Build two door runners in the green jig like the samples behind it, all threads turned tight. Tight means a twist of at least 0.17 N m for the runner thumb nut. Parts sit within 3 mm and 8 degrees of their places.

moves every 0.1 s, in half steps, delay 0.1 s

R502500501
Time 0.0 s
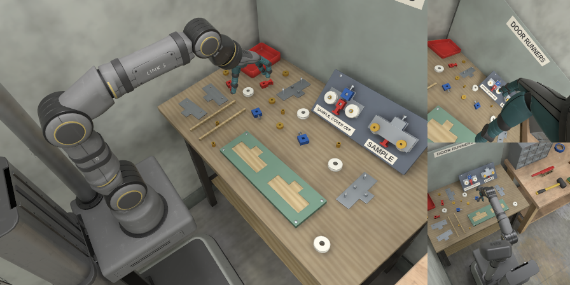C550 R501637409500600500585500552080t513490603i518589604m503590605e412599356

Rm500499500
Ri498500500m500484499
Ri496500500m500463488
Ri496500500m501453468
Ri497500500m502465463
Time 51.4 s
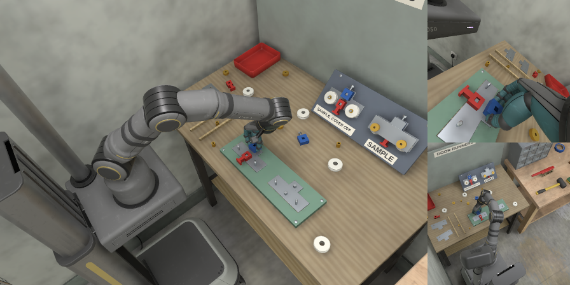C550 R498707412496598482445513582024t513519604i517556605m504557605e453620377

hold
R499502496504500499500
R499502496511500498500
R499502496518500496500
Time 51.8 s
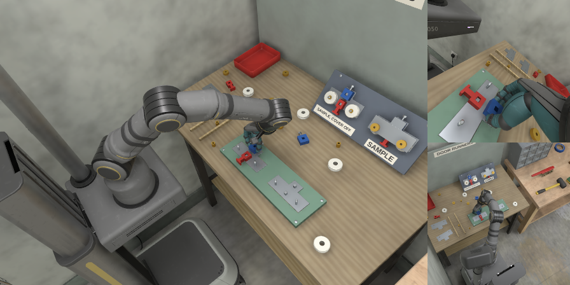C550 R498707411496598482445513582024t513519604i517556605m504557605e453620377

R499502496520500497500
R501504496520500497500
R501508496518500498500
R501512498513500498500
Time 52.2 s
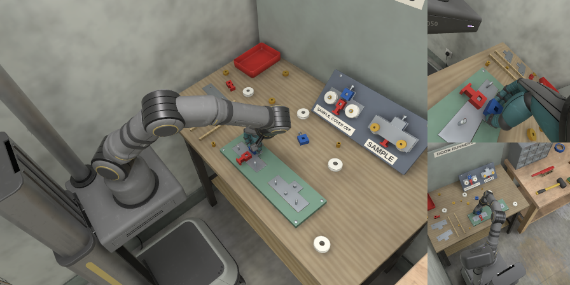C550 R498708411498600493445505583024t513519604i517556605m504557605e452620373

R500512500509500499500
R500510500
R500506500
hold
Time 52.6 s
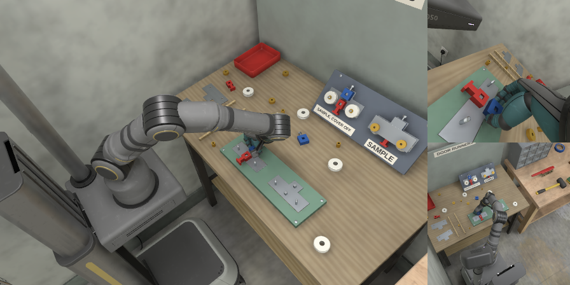C550 R498710411499600499445500584024t513519604i517556605m504557605e453621371

hold
Rt501510498i500493498m500496499
R500500500t501500500i500499500m500499500
Rt500499500i500501500m500501500
R500498500t500499500i500502500m500502500
Rt500499500i500502500m500503500
R500496500t500498500i500503500m500503500
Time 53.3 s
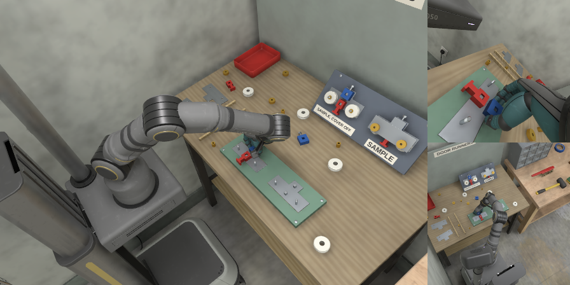C550 R498710411499600499445500584029t513516604i517558605m504558605e453621371

R500484500t500496500i500506500m500506500
R500470500t500497500
R495448502500496500500t500499500i500504500
R487434506500490500500
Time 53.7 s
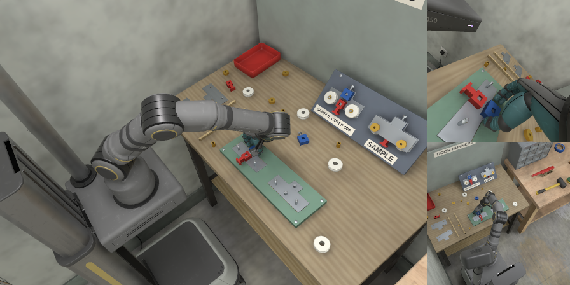C550 R498707411499600499445500584038t513513604i517563605m504564605e452620371

R462438516500472500500
R435456527501454498500
R402476541501430498500
R379490552503414499500
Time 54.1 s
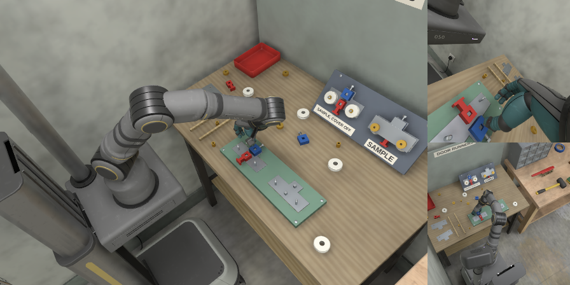C550 R491698414500600499432501573038t513513604i518564605m504565605e447615373

R370502553502410501500
R378514549502414501500
R404536537500432500500
R434556525499452502500
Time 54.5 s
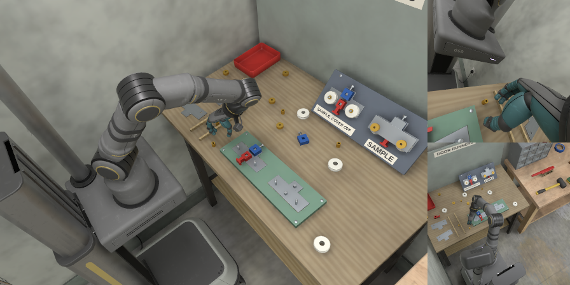C550 R471699422501600500405501532038t513513604i518564605m504565605e442611378

R465560515499474502500
R485552507
R497532503
R500516500
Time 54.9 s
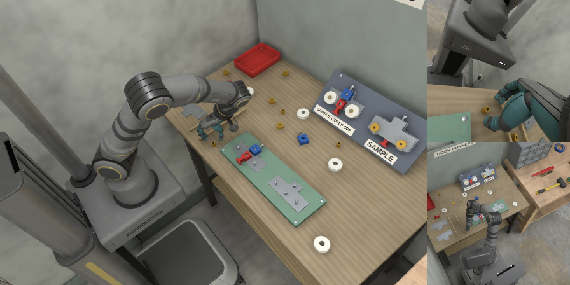C550 R464708425500600500401500516038t513513604i518564605m504565605e446613381

hold
hold
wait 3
R500502500t500506500i500495500m500495500
R501506498
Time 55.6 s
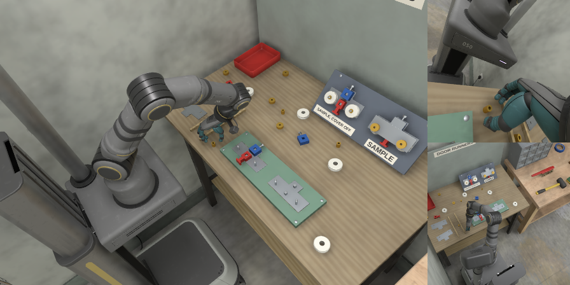C550 R464709425500600500401500516038t513514604i518564605m504564605e447614381

R501510498t500501500i501500500m500499500
R501514498t500506499i500497499m500498499
R500514500t500502500i500498500m500498500
R500514500t500506499i500495500m500497500
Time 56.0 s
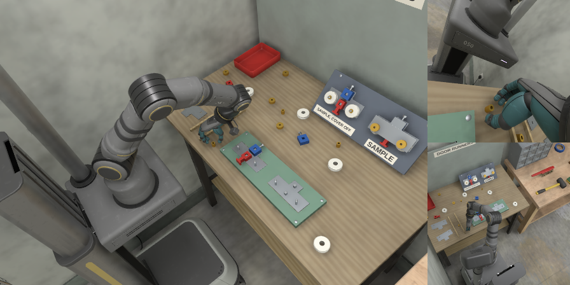C550 R464711425500600500401500516028t513520604i518560605m504560605e447615381

R500514500t501513497i500491498m500495499
R500514500t500498500i500501500m499500500
R500512500t499495501m500502500
hold
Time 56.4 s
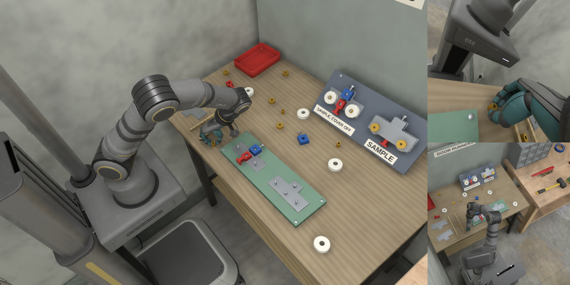C550 R464713425500600500401500516019t513525603i518556604m503557605e449616381

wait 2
Rt500501500
Rt500505500i500496500m500496500
hold
Rt500504500i500496500m500496500
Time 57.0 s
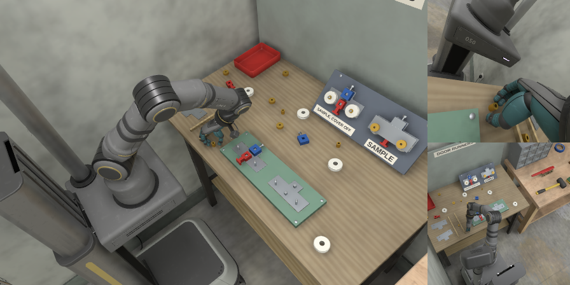C550 R464714425500600500401500516024t513521604i518558605m504559605e449616381

Rt500503500i500496500m500496500
Rt500503500i500496500m500496500
Rt500503500i500496500m500496500
Rt500504500i500496500m500496500
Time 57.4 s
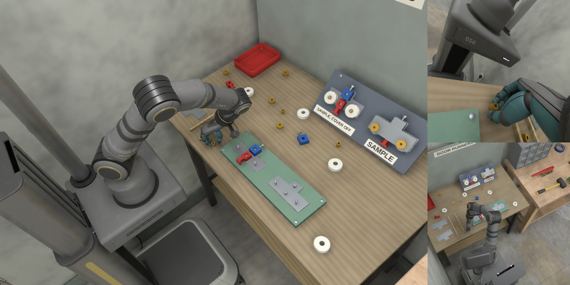C550 R464714425500600500401500516013t513527604i518552605m504553605e449616381

Rt500504500i500496500m500496500
Rt500504499i500498499m500499500
Rt501510496i499493497m500498498
Rt502516494i499489496m500497498
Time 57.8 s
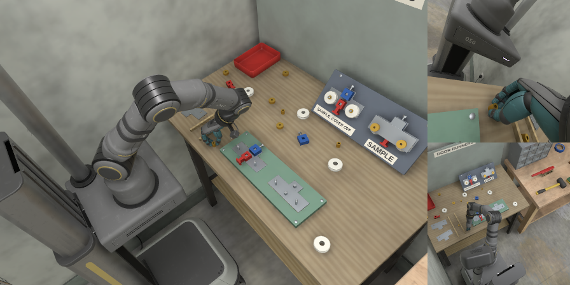C550 R464714425500600500401500516008t513529604i518550605m504549605e449616381

Rt502515494i499489496m500497498
Rt502514494i500487495m500497499
Rt503514495i499486495
hold
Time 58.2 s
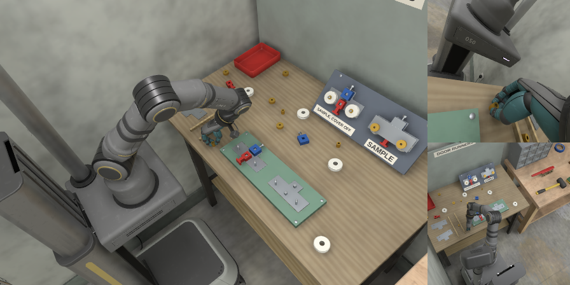C550 R464714425500600500401500516003t512533603i518551605m504546603e449616381

Ri499485494m500498500
hold
hold
hold
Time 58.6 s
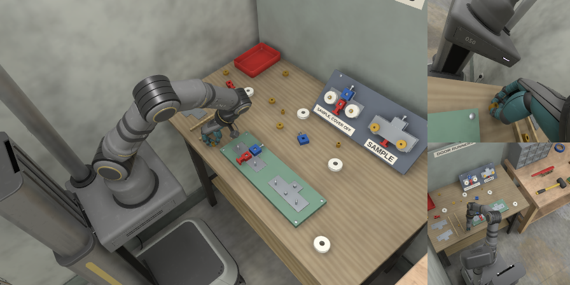C550 R464714425500600500401500516002t512532603i519550605m504545603e449616381

R503484499
R503468499
R503440499t505514494
R505420498500502500500
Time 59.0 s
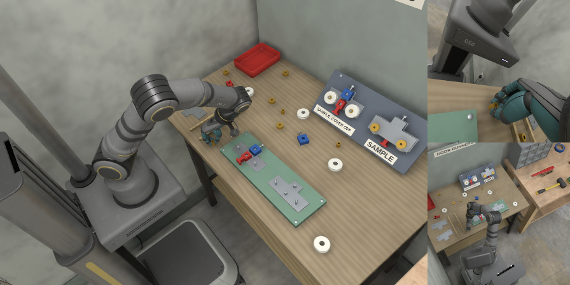C550 R464711425500600500401500516002t511532603i519550605m504545603e448615381

R526418486500510500500
R554432475500518500500
R587458459500530500500t505514495i497484494m500498499
R608480450502536501500
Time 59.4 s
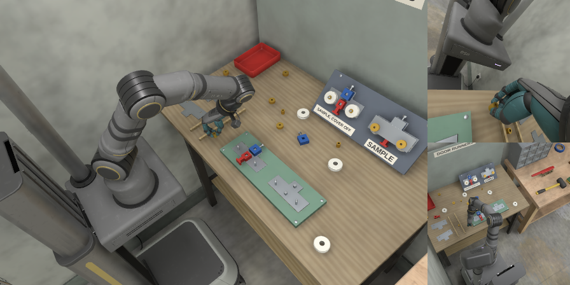C550 R469698422501600500402501522002t512533603i519550605m504545603e443611380

R601500451500534500500
R578512462500526500500
R546522478
R520526490t505515494m500501500
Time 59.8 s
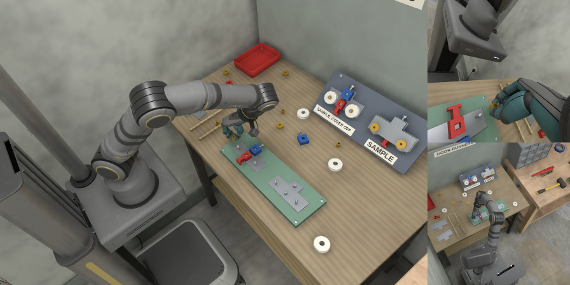C550 R485698415500600500408500539002t512532604i517550606m504544603e448615376

R505522498500502500500
hold
R500504500
hold
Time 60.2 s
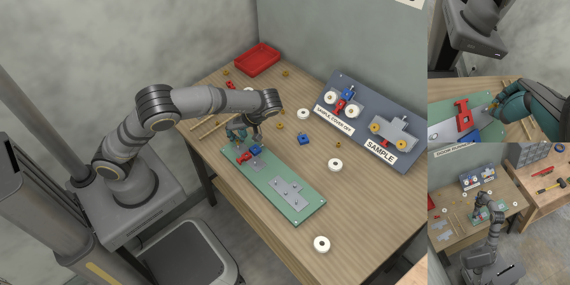C550 R486701414500600500409500541003t513532604i517550606m503544603e450617375

hold
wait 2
R502500501498500506500
R502502501496500518500
R502506501494500521500
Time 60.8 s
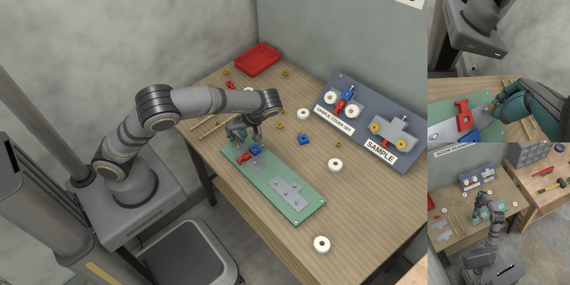C550 R486701414500600500409500541003t513532604i517550606m503544603e450618376

R502510501496500518500
R502512501
R500514500
R500514500
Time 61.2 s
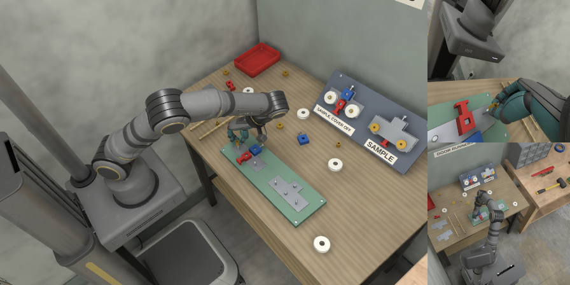C550 R486703414490599498409491541003t513532604i517550606m503544603e455622376

R500514500
R500514500
R500514500
R500514500
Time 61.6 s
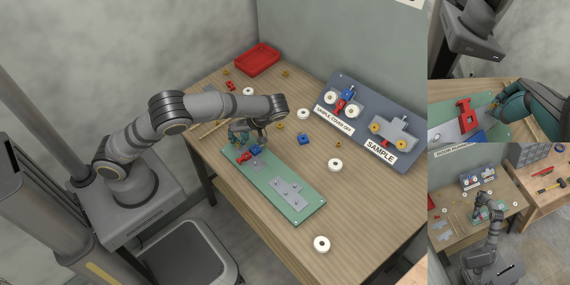C550 R486705414489599498409491541003t513532604i517550606m503544603e456623376

R500512500
R500514500t503515494m500500501
R500514500
R502514501
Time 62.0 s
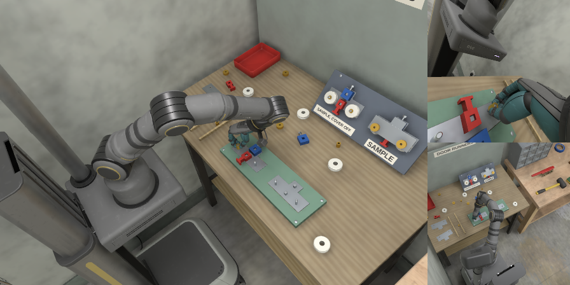C550 R486708414489599498409491541003t513532604i517550606m503545603e456624377

R502512501
R500510500t503514495i500485494
Rt503513495i500486494m500501500
hold
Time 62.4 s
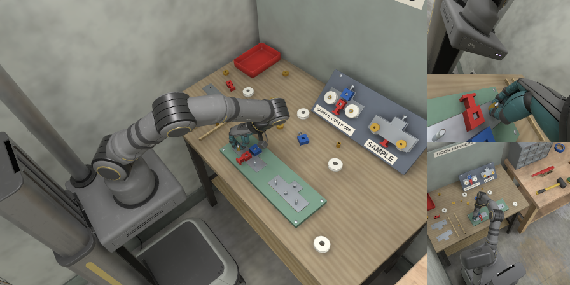C550 R486710414489599498409491541003t513532604i517550606m503545604e457625377

Rt503512496
Rt504514495i499485493
Ri499484494m500499500
Rt503512496i498488496
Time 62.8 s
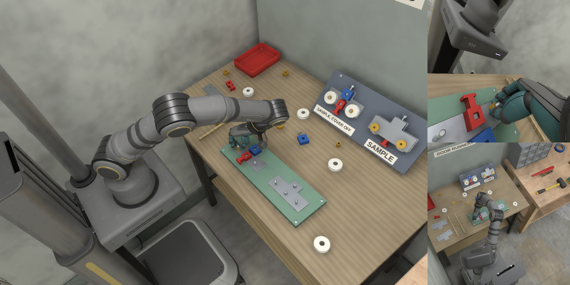C550 R486710414489599498409491541003t512532604i519549605m503545604e457625377

Rt501504499i499496499m500499500
Rt500499500i499501500m500501500
R502498501t501498500i500502500m500502500
Rt501498500i499502500m500503500
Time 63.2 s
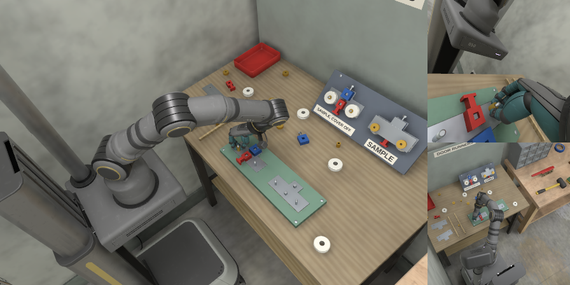C550 R486710414489599498409491541004t511531604i519550606m503545604e457625377

Rt501498500i499502500m500504500
R500496500t501494500i500505499m500507500
R500490500t501489500i500509499m500512501
R500482500
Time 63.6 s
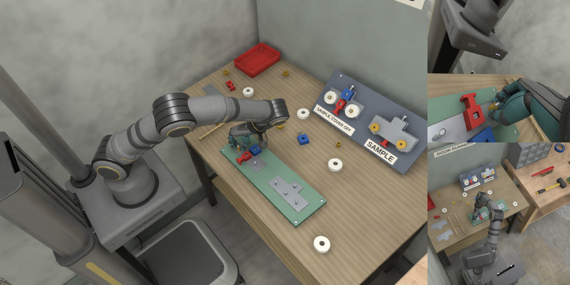C550 R486710414489599498409491541011t512528604i518554606m503550604e457625377

R500472500i499505500m500507501
R501464498
R501464498
R500470500
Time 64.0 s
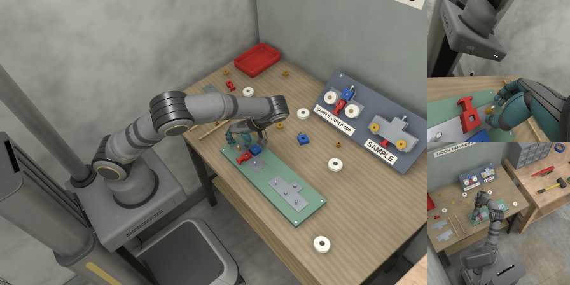C550 R486706414489599497409491541029t513518604i518561605m503560605e456624376

R500480500m500501500
hold
hold
hold
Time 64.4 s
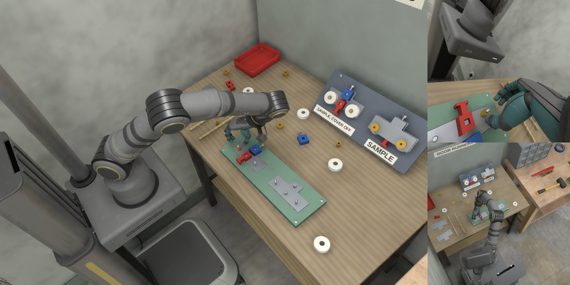C550 R486702414489599498409491541030t513518604i518561605m503561605e454622376

hold
R494490511501502498500t500497500i500503500m500503500
R486480527501506498500
R469472555502512494500
R455472584503520492500
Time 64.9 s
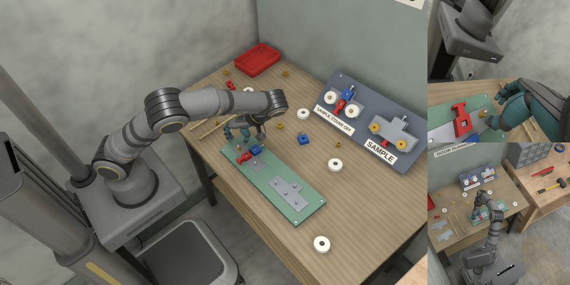C550 R485701416490599498410492542034t513516604i518563605m503563605e453621377

R440478608502524490500
R432490624502528490500
R431504620502528490500
R440518608502524490500
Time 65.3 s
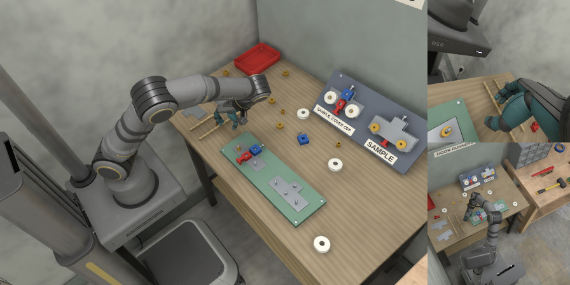C550 R477697432495600499415496553036t513515604i518564605m503564605e447615380

R455540577501518492500
R471556551501512496500
R487558525
R496548511
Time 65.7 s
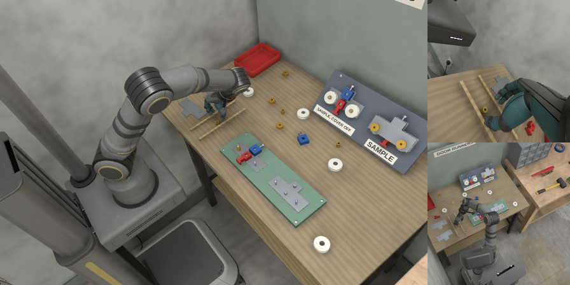C550 R468703447500600500422500562036t513515604i518564605m503564605e446613385

R499528502
R500512500501500498500
hold
hold
